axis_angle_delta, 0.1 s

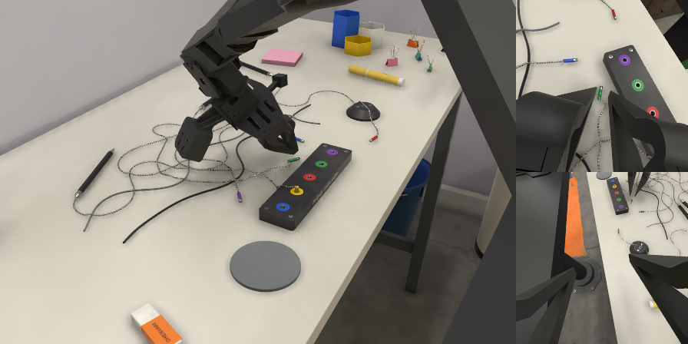R 347 -171 182, -4 66 -75, 99 11 5, 66. L 476 146 29, -29 -52 -80, -86 51 -2, 16. Camera 140 701 392, 49 -69 -53, -82 -57 0

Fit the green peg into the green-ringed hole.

right position: 0.0 0.0 0.0; rotation: -0.56 -0.70 0.44 0.1
left position: 0.1 0.0 -0.7; rotation: -0.47 0.67 0.57 3.7
